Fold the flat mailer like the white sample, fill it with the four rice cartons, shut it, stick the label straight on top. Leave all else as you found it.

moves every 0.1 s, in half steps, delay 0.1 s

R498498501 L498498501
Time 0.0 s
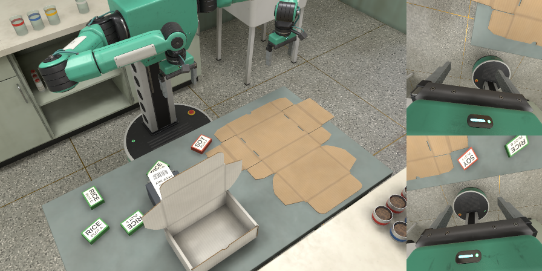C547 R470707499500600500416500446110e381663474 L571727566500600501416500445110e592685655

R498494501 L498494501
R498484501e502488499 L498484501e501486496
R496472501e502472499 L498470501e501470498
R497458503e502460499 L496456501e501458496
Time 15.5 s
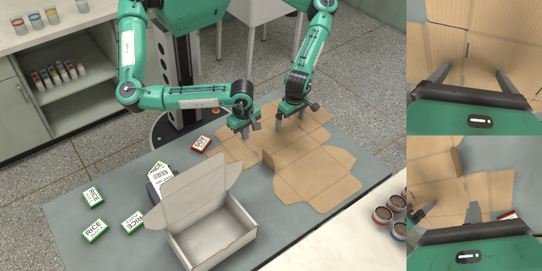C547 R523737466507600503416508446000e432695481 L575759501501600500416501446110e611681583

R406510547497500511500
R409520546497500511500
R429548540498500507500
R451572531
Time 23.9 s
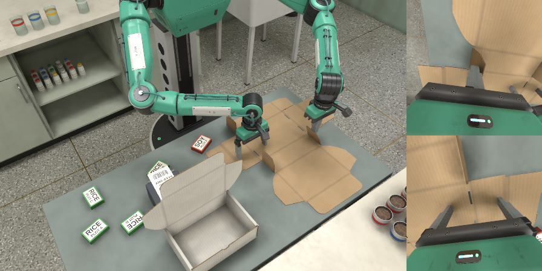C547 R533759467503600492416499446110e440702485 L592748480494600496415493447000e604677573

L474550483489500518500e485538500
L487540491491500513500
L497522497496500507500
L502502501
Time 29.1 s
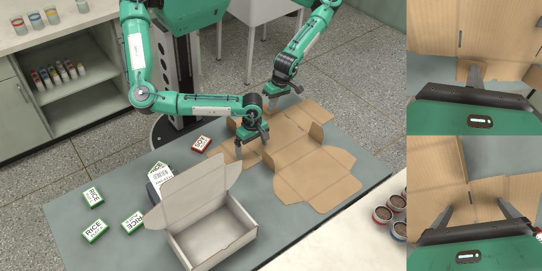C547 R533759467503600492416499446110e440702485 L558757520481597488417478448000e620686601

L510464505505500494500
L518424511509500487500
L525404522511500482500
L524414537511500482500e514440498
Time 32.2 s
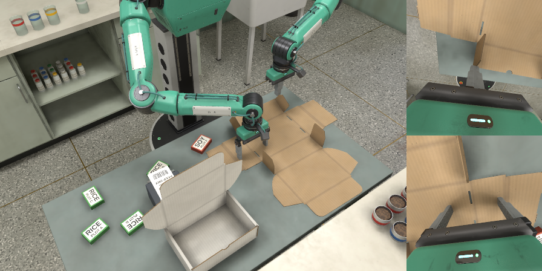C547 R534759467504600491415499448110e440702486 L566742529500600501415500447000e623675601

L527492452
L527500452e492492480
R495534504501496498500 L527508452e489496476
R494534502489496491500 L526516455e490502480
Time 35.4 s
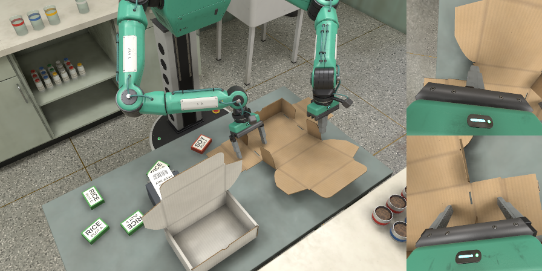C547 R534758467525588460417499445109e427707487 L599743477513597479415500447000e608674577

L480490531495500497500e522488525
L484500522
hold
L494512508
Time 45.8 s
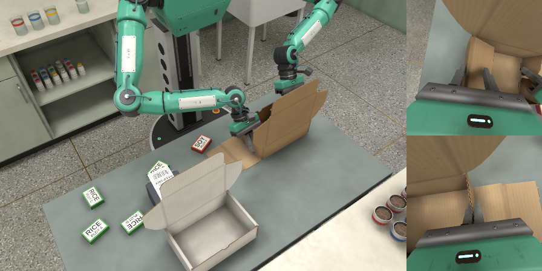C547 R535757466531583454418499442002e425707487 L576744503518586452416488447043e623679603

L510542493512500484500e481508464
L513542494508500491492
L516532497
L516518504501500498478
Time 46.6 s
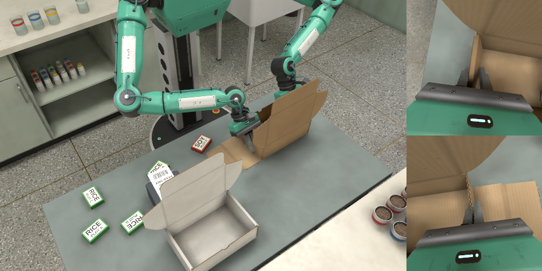C547 R535757466531583454418499442002e425707487 L580753502526587457415499447024e619681597

L512506505501500498490
L510508505503500495490
L507508504505500494490
hold
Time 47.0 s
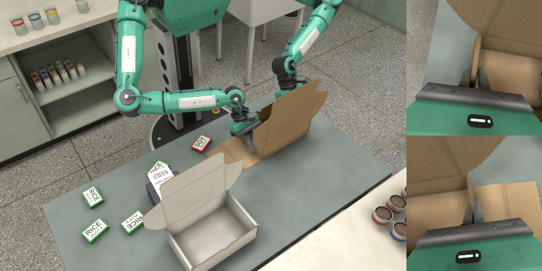C547 R535757466531583454418499442002e425707487 L581752502526586457416498446016e620681598

hold
hold
hold
L504520501
L505532503501500498508
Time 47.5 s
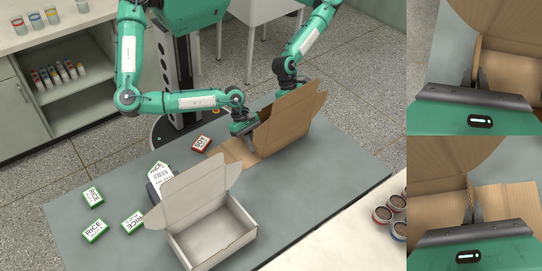C547 R535757466531583454418499442002e425707487 L581752502526587457416499446013e620681598

L507540502
L507544502
L505530503
L505526503504500499490
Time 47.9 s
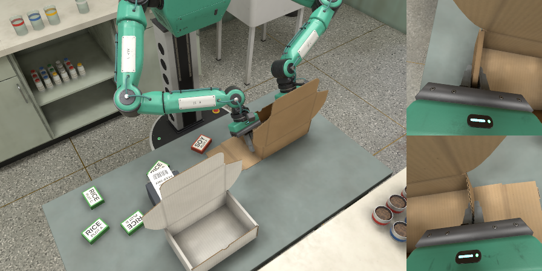C547 R535757466531583454418499442003e425707487 L581756502527586457416499446013e619683598

hold
L505526503
L502530501
L504536501e496510501
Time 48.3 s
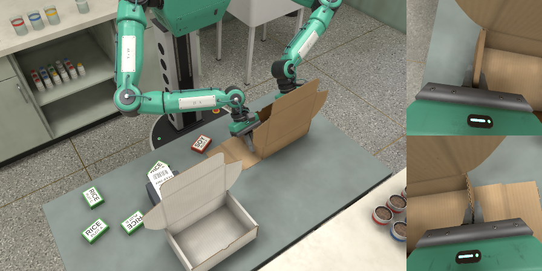C547 R535757466531583454418499442002e425707487 L581756503528587459416501446009e619683597

L504544501
R497518503501500498520 L504550501
R497510503 L505554503
R497492505502498499500 L505556503
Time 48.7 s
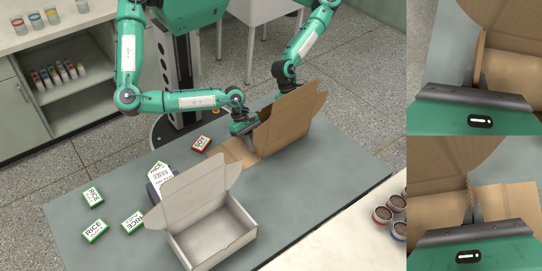C547 R535757466531583454418499443009e426707487 L581757503528587459416501445009e619683597

R490458516506500505500 L505556503
R482422524513500509500 L505556503500502500510
R478406530520500513500 L505556503498502501504
R470412524524502516478e499454475
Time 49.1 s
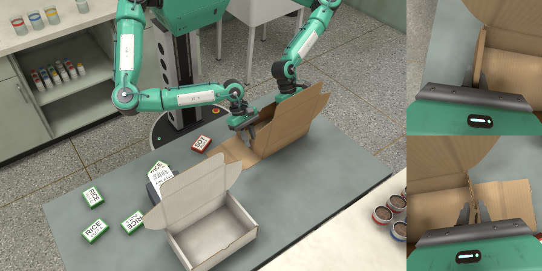C547 R532749469529587459418500442022e425703485 L581757503527587459416500446019e619683597

R448442495524502516500e477458480
R426476464524502516500e452466487
R415500446524502516500
R416512442521502515500 L510544499
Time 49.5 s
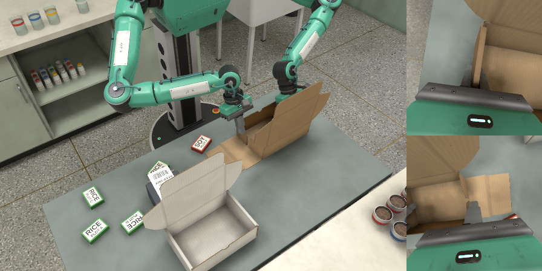C547 R521736469518595474417500444000e420695481 L581758503524589461416499446013e619683597

R420528443521502515500 L510526499
R425540443522502516500 L508510498
R432552447522502516500 L507506496491500492500
R438554454519502513500 L508508498492500494487
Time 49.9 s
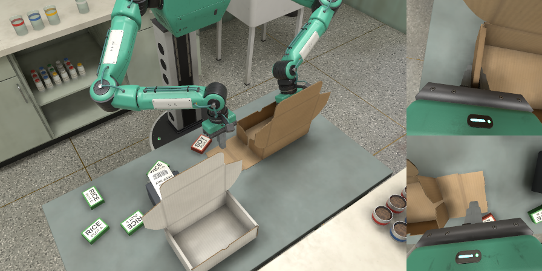C547 R504742456507599490416500445000e410693482 L581758503524589461416500446013e619683597

R458544471511500509500
R480528487505500503500 L504512501
hold
hold
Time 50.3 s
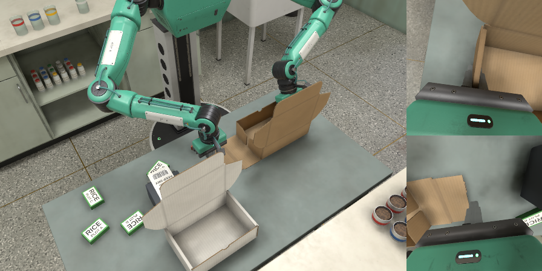C547 R494751449500600500416500445000e407694483 L581757503526588460416500446009e619683598

hold
hold
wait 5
R501500504
hold
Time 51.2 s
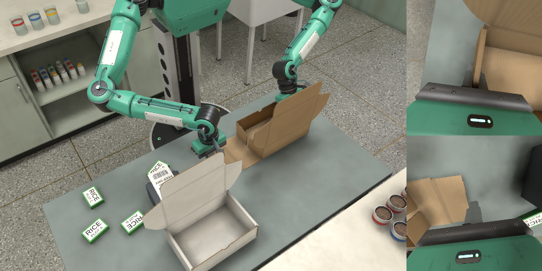C547 R494751449500600500416500446000e407694483 L581757503526588460416500446009e619683597

hold
hold
R502528508
R503552511e508516506
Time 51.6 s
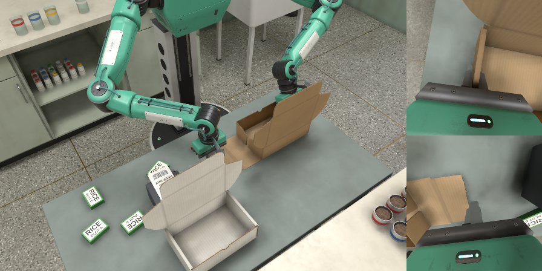C547 R494752449500600500416500446000e407694483 L581757503526588460416500446009e619683597

R503548511
R504524505
R509508508
R514502511
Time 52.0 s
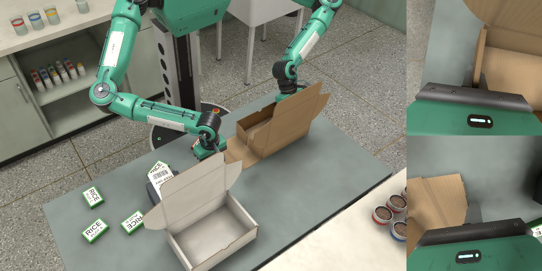C547 R495760451500600500416500446000e408697484 L581757503526588460416500446009e619683597

R513502509
R508500506500500500500
R507486504
R508470506
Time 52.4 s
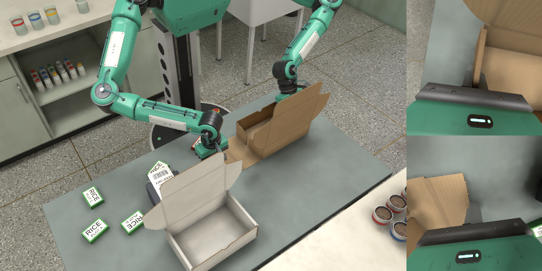C547 R496760452499600500416499446000e409697484 L581757503526588460416500447009e619683597

R511460509
R514460512501500498500
R519462515505500490500
R524464516511498482500
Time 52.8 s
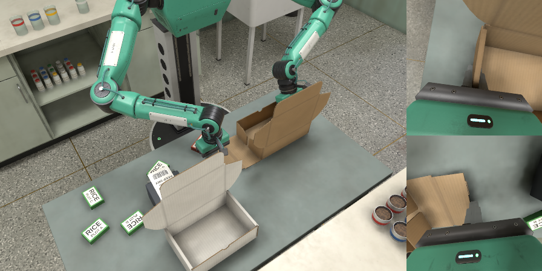C547 R497754452500600500416499446000e409695483 L581757503526588460416500446009e619683598

R527472519516498476500
R527482521517500474540
R519492515511500482540
R511500509504498493540
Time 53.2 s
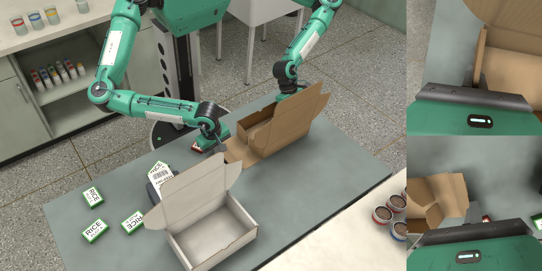C547 R501747455514599509417517447008e407695484 L582757503526588460416501446009e619683598

R505498503502500499530
hold
R501500502500500500500
R503502503
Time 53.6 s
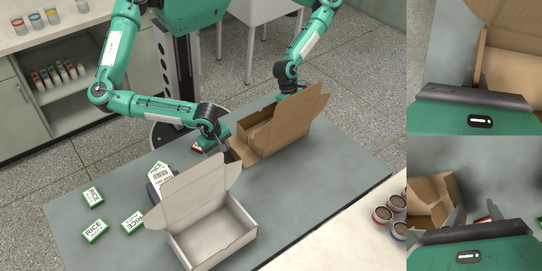C547 R503747456517598511417520447059e407696484 L582757503526588460416500446009e619683598

R514514511
R522528516
R516536512
R503534503
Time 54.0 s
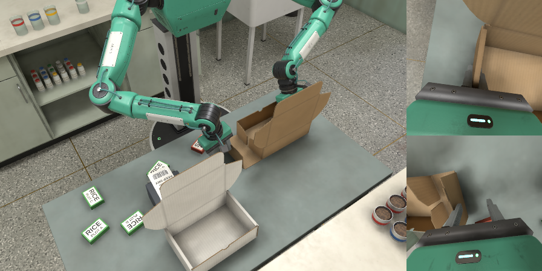C547 R505750457517598511418521447059e408698484 L582757503526588460416500446009e619683598

R504506505494502495500
R514472512486502489500e485492498
R524456518483504486500
R529456520483504486500
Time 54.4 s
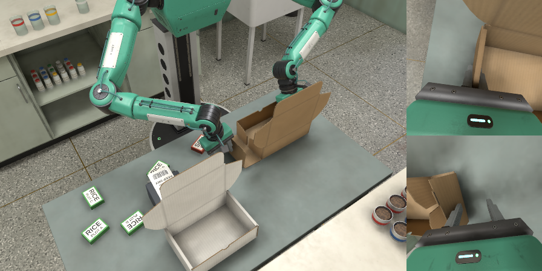C547 R506752458521598507418521447059e407698485 L582757503525588460415500447009e619683598

R534460523486504488500
R537464525486504488500
R539472526485506486500
R542480529485506486500
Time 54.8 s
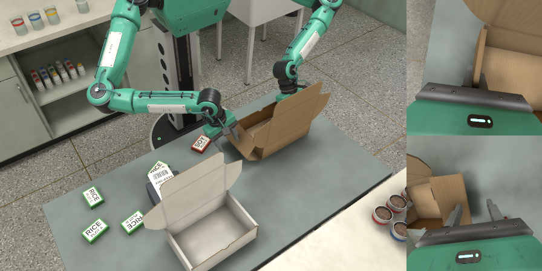C547 R513743463530595495418523447059e406698485 L582757503525588460415500447009e619683598

R545486530485504486500
R542492529486504488500
R527498519
R509500508498500499500
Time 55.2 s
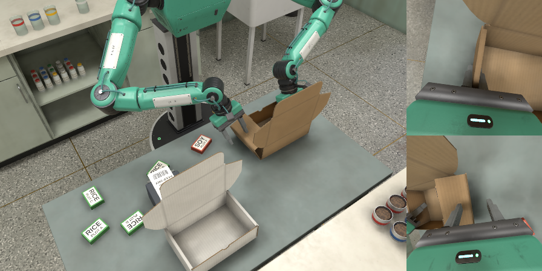C547 R522740468539590483419526448060e408701486 L582757503525588460415500447009e619683598

hold
hold
hold
hold
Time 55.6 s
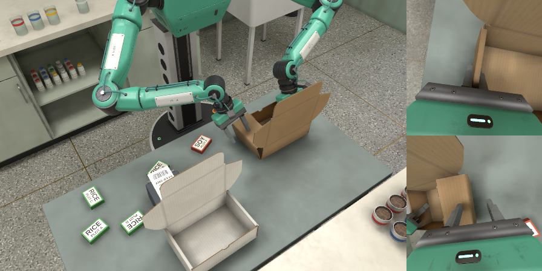C547 R523740469540590482419526448060e409702486 L582757503525588460415500447009e619683598

R518506511493502498500
R538510522486504496500
R546514528484504496500
R543518527483504499483e545518503
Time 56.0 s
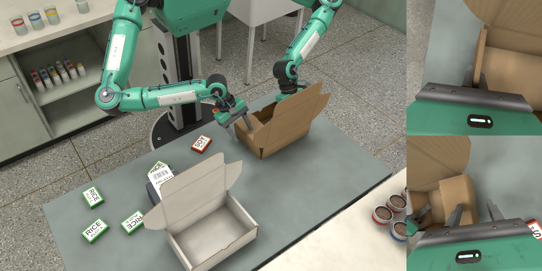C547 R527740471542588477419525448060e411704487 L582757503525588460415500447009e619683598

R532516516481502508500
R518516505482500518500
R509526495484500524500
R505538490484500524500
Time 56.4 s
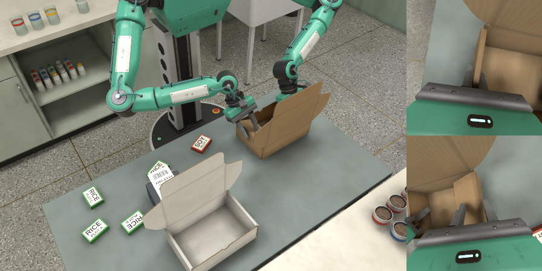C547 R534743475538586465417515446043e421706487 L582757503525588460416500446009e619683597

R502544487489500518500
R500540487495500510492
R494530487
R490518488498500501486
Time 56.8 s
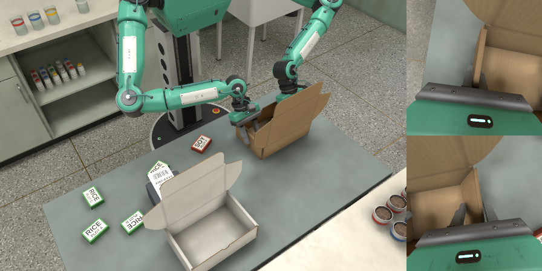C547 R535751473527587459416500446035e427707487 L582757503526588460416500446009e619683597

R488508489
R489504491500500500491
R489512493
R491520492500502500497
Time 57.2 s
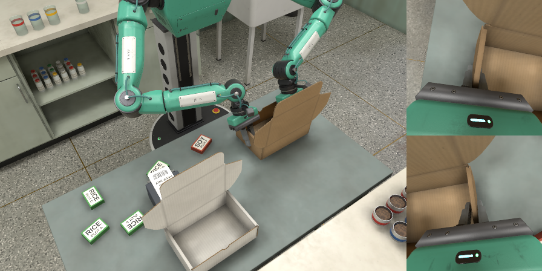C547 R533754471528587458416500445015e425708488 L582757503526588460416500446009e619683597

R492526494499502502500
R494526495
R493524496
R494522495500500500488
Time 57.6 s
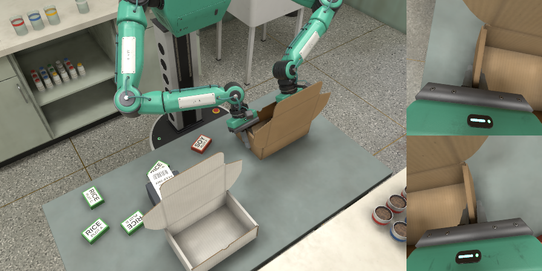C547 R533756471527587458416500446012e425709489 L581757503525588460416500446009e619683597

R494520495
R494522495
R494528495499500498500
R494534493e493506504
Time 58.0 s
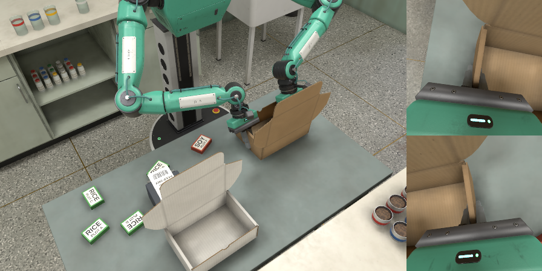C547 R533757471526587458416499446009e425709489 L581757503526588460416500446009e619683597

R494540493
R492548494
R492552494
R491556492
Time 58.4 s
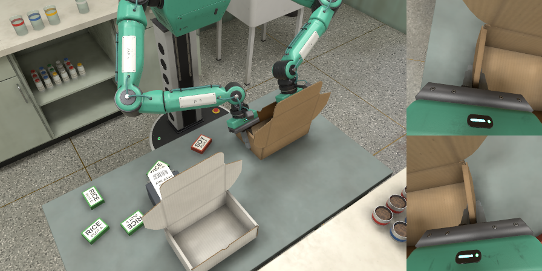C547 R533757471526587458416499446009e426708488 L581757503526588460416500446009e619683597

R491558492
R491556492499500498510
R492556494499498498503
hold
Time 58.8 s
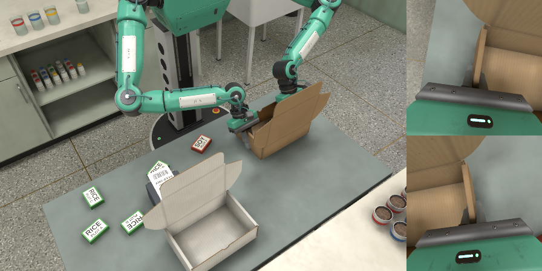C547 R532757471526587459416499446017e426709488 L581757503526588460416500446009e619683597

hold
hold
hold
hold
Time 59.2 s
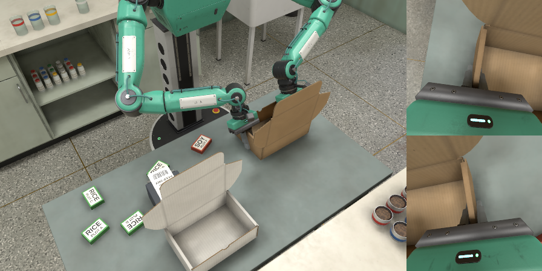C547 R532758471525589462416500446012e426709488 L581757503526588460416500446009e619683597

hold
R494514487490500495518 L502498499494500495521e503496503
R493480490 L500482500495500497500e506488505
R489438499492494494500 L495446510503500503500e512468507
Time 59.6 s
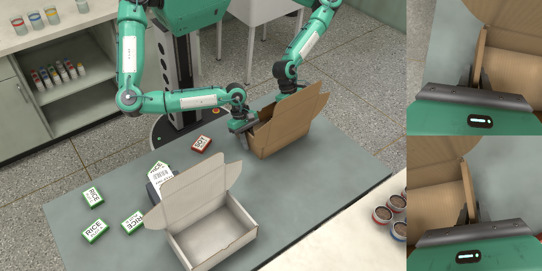C547 R532758471523589461416499446030e426708488 L582757503526588460416501446030e619683597

R483400520497488497540 L486410523513502509500e516448506
R471390530500484500540 L483390534519502513500e516440504
R458402521503484503540 L493396540524500516505e515444508
R433440499506486505529 L520416546525500515500e520450525
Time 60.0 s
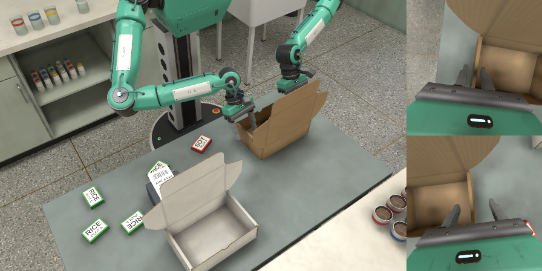C547 R527739474527589463420499439081e421702484 L580739508519593470416500447035e622673598

R409476481506486505500 L546432557525500515500e523460543
R396494473506486505500 L561442565524500516500e525468557
R393498471504488505500 L566446568524500516500e524468560
R393500471504488507500 L569450569524502516500
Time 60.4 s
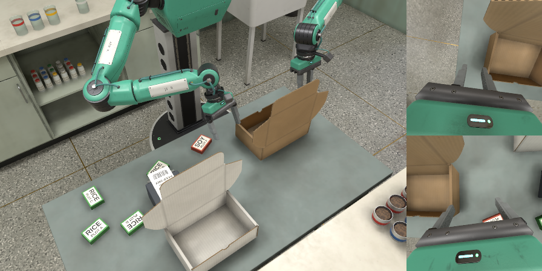C547 R508733469527591469427499432099e403693484 L590724520508599487416500446035e627664607

R395502471506488507500 L563454565523502514500
R395500469506488505500 L539472540515500508500
R395500469504488505500 L515490514
R393502470504486507500
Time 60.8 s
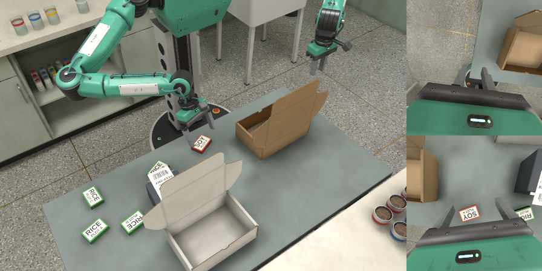C547 R485733463526593475434499425099e381685489 L600717530500600500415500447035e631659618

R392502468506486507500e425446537 L498500501
R395500469506488505500
R395498471504488505500
R395500471504488505500
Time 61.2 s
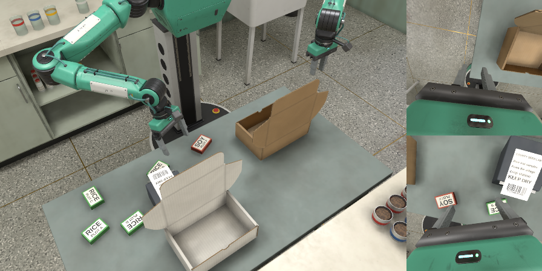C547 R462734456525595481441499419099e364674498 L600717530500600500415500447035e631659618

R402506471504488505500
R427534472504490505500
R460562477503494503500
R489560484
